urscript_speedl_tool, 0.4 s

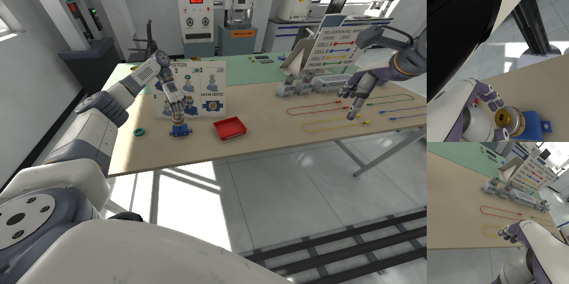R 384 235 353, 0 100 0, 37 0 93, 96, tips 15 -12 123, 21 106 124, 4 106 125, -13 107 122, -28 104 102. L -178 423 554, 0 100 0, -60 0 80, 33, tips 16 -24 124, 23 -72 125, 6 -72 125, -10 -40 65, -21 -39 59. Head 22 49. Camera 1373, 0 75 66, 100 0 0

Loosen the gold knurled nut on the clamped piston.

speedl(in_tool([0.000, 0.000, 0.000, 0.00, 0.00, 0.00]), a=5) # right
rq_move(0) # right
set_thumb([0.000, 0.000, 0.000]) # right
set_index([0.000, 0.000, 0.000]) # right
set_middle([0.000, 0.000, 0.000]) # right
set_ring([0.000, 0.000, 0.000]) # right
set_little([0.000, 0.000, 0.000]) # right
speedl(in_tool([0.000, 0.000, 0.013, 0.01, 0.00, 0.33]), a=5) # left
rq_move(152) # left
set_thumb([-0.001, 0.010, 0.001]) # left
set_index([0.000, -0.004, 0.000]) # left
set_middle([0.000, -0.004, 0.000]) # left
set_ring([0.000, 0.000, 0.000]) # left
set_little([0.001, 0.000, 0.003]) # left
set_head([0.00, 0.00])
